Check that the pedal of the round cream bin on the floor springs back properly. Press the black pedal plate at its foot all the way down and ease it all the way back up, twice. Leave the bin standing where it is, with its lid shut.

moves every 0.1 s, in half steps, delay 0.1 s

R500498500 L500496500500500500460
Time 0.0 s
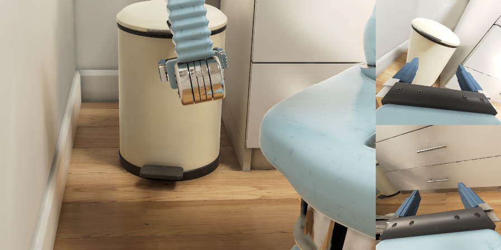C522 R677592513472514595596501528094e728512457 L502586542495515599597478509094e497502510

L496508502494500501460
L491528505486500502460
L483554512475500503460
L476574517466500504460
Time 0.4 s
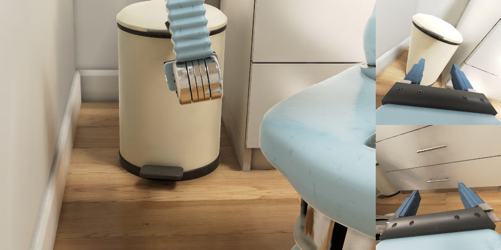C522 R677592513472514595596501528094e728512458 L501589543495520598597479510058e498502511

R501496498 L472586519461498505460
L474590517458498505463
L475592516457498506500
L474590513457500506500
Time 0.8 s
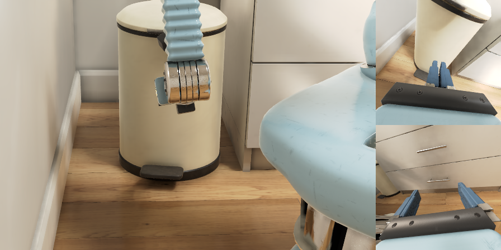C522 R677592513472514595596501528094e728512457 L496607547493545589598485515001e500504517

L476590511457498506500
L476588511458498505500
L478584511461498505500
L480576509463500504500
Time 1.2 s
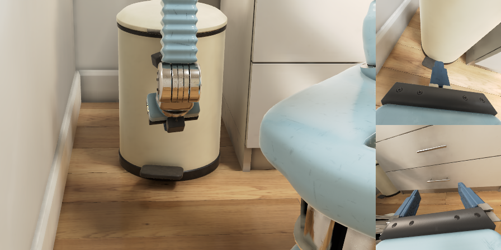C522 R677592513472514595596501528094e728512457 L491625549491567574598493518000e503508526

L485560506469500504500
L488546503475498503500
L493528502485498503500
hold
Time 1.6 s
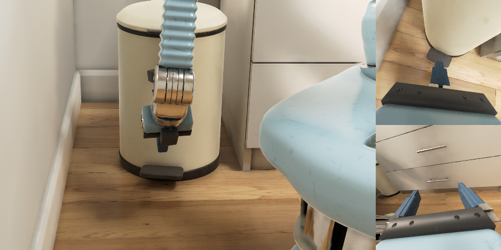C522 R677592513472514595596501528094e728512457 L488637550489580559598499519000e507512533

L500500500
hold
R498498499 L500498500500500500500
L499498504
L500508523
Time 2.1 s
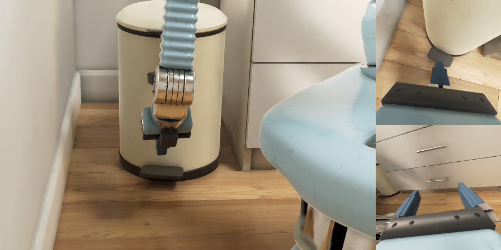C522 R677592513472514595596501528094e728512457 L488638550488581558598500519000e507513534

L499522543
L501538554
L499546553
L500548536
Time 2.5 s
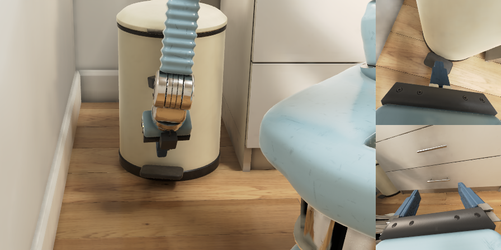C522 R677592513472514595596501528094e728512457 L488644558489581558598500519000e509517536

L498546522500500500500
L499540507
L500534500
L500528497
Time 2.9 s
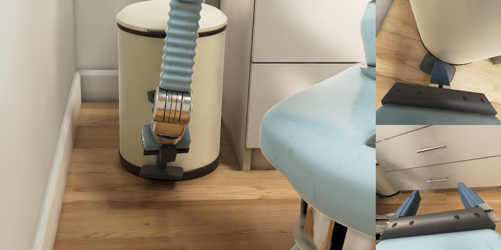C522 R677592513472514595596501528094e728512457 L488653562489581558598500519000e509526538

L501530496
L501538496
L501542496
L499540494
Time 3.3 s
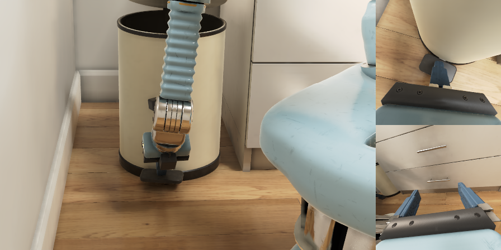C522 R677592513472514595596501528094e728512457 L488657562489580559598500519000e509531538

R500496500 L501534493
L499526492
L499518492
L499498504500500500510
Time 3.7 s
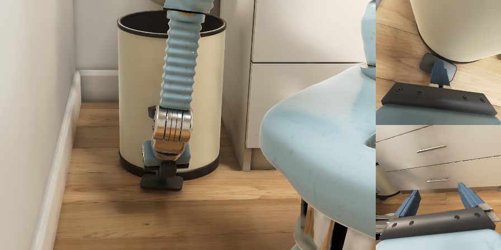C522 R677592513472514595596501528094e728512457 L488660562489580559598500519000e509535537

R500498500 L499498504502500501505
hold
L500498500500500500500
hold
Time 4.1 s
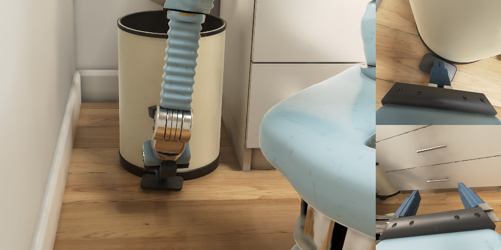C522 R677592513472514595596501528094e728512457 L488660562489580559598500519000e509535537

L498498499
L497496498497500500500
L497494495
L498488496497498500500
L500484497
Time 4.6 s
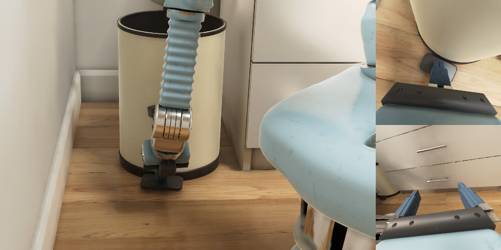C522 R677592513472514595596501528094e728512457 L487660562489581558598500519000e509535537

L500482500
L499484502
L499484502
L500484500
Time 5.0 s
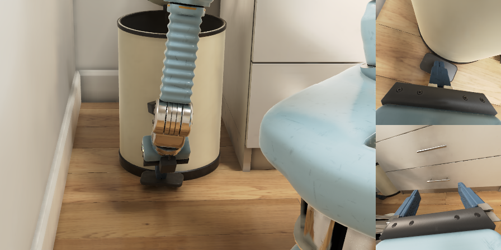C522 R677592513472514595596501528094e728512457 L487657562488581558598500520000e509531538

L500484500
L500484503
L500484503
L500482503
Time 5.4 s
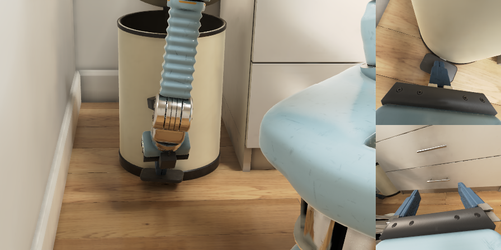C522 R677592513472514595596501528094e728512457 L487655562488581558598500520000e509529538

L502480501
L502480501
L500488500
hold
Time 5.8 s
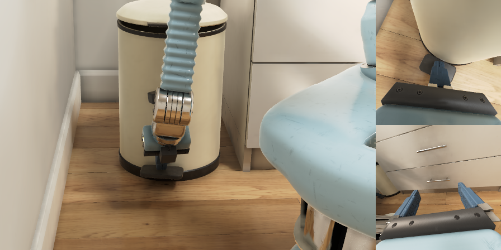C522 R677592513472514595596501528094e728512457 L488652562488581558598500520000e509527538

hold
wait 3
L500494500
hold
L500494500
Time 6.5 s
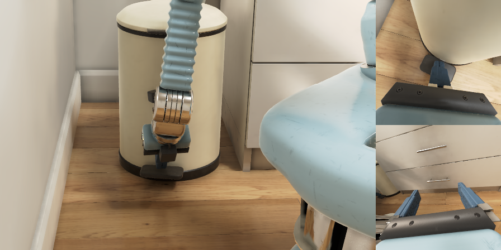C522 R677592513472514595596501528094e728512457 L487652562489581558598500520000e509526538

hold
hold
L500506500
L501518498
L501526498
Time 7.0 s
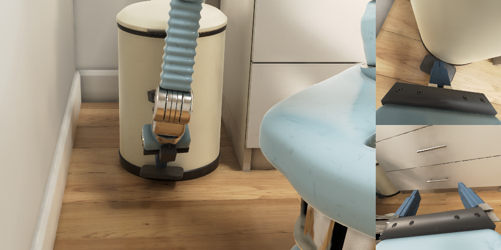C522 R677592513472514595596501528094e728512457 L487653562489581558598500520000e509528538

L500526497
L500536497
L500542497
L501540496
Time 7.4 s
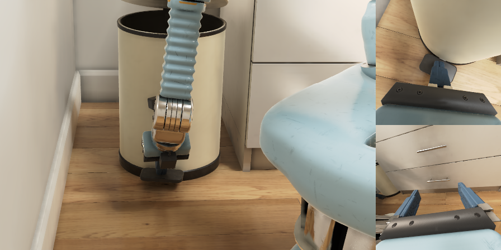C522 R677592513472514595596501528094e728512457 L487656562489580559598500520000e509530538

L499536494
L499528494
L499520492
L499514492
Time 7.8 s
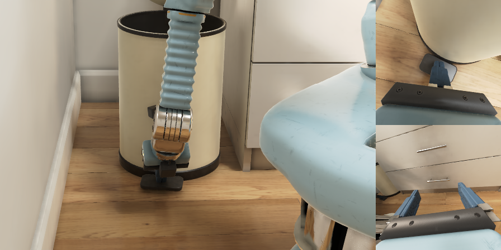C522 R677592513472514595596501528094e728512457 L487660563489580559598499519000e509535537

hold
hold
L499504494
L499496494
L500490497
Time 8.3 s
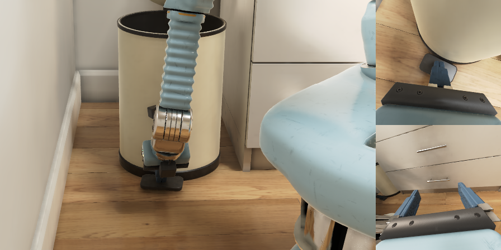C522 R677592513472514595596501528094e728512457 L487660562489580559598499520000e509535537

L500484500
L500480500
L500480500
L500482500
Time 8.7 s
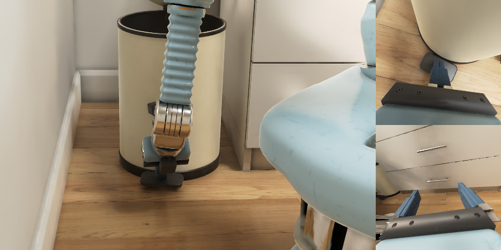C522 R677592513472514595596501528094e728512457 L487658562489581558598500520000e509533538

L500484500
L500484503
L500482503
L500482503
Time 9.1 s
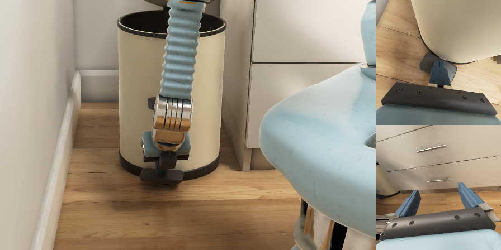C522 R677592513472514595596501528094e728512457 L487655562488581558598500520000e509530538

L500482503
L500482503
L499482502
L500486500
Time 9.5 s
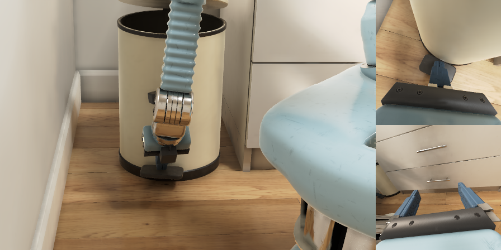C522 R677592513472514595596501528094e728512457 L487652563488581558598500520000e510526539

hold
hold
hold
L510472490500500500540
L523444477500500500540
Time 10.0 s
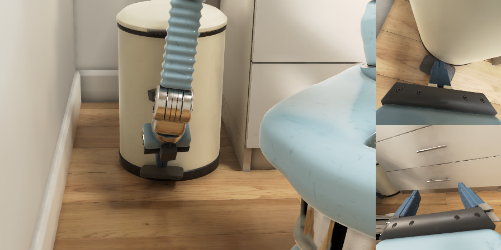C522 R677592513472514595596501528094e728512457 L488651563489581558598500520000e510526539

L539418464500500500540
L552414454500500500540
L565414444500502500540
L570422441500502500540
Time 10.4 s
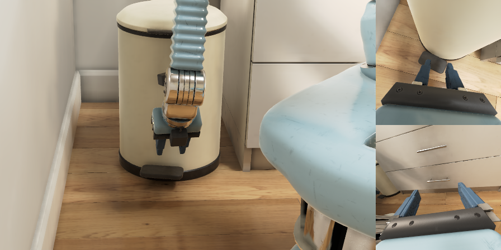C522 R677592513472514595596501528094e728512457 L494639557488581557598500520046e511513539

L566438443501500498534
L556452452
L535472469
hold
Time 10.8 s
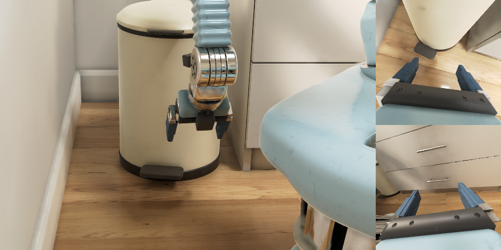C522 R677592513472514595596501528094e728512457 L507626545488581558598500520094e513502537

L502496497
hold
hold
hold
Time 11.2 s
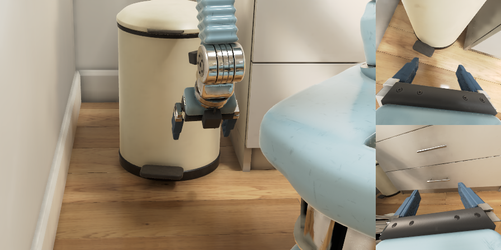C522 R677592513472514595596501528094e728512457 L508625545489581558598500520094e513502537

hold
hold
hold
hold
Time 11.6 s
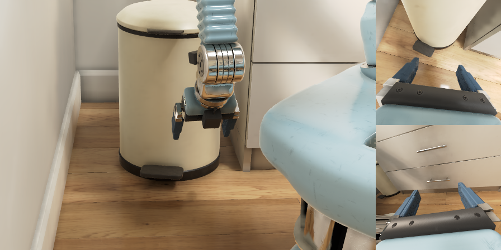C522 R677592513472514595596501528094e728512457 L508625545489581558598500520094e513502537

hold
hold
hold
hold
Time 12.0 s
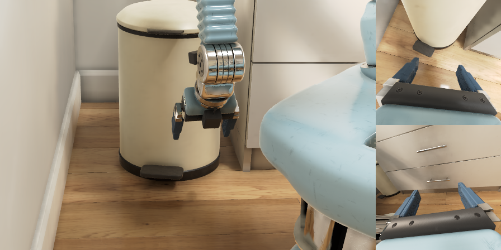C522 R677592513472514595596501528094e728512457 L508625545489581558598500520094e513502537

done
